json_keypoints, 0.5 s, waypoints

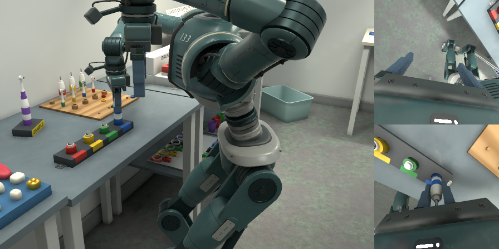R 337 -158 888, 0 0 -100, 26 -97 0, 26. L 233 345 1138, 0 0 -100, 0 -100 0, 110. Base. Camera 199 1117 1381, -7 -91 -40, -100 8 1
{"right": {"points": [336.4, -158.7, 1007.9, 330.6, -136.4, 887.9, 342.6, -180.6, 887.9]}, "left": {"points": [233.2, 345.4, 1257.9, 233.2, 280.4, 1137.9, 233.2, 410.4, 1137.9]}, "base": [0.0, 0.0, 0.000]}

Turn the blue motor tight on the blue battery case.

{"right": {"points": [336.6, -159.6, 1006.9, 353.3, -146.1, 887.0, 320.0, -171.1, 886.8]}, "left": {"points": [233.4, 345.3, 1257.9, 233.4, 280.2, 1137.9, 233.4, 410.2, 1137.9]}, "base": [-0.1, -0.1, 0.000]}
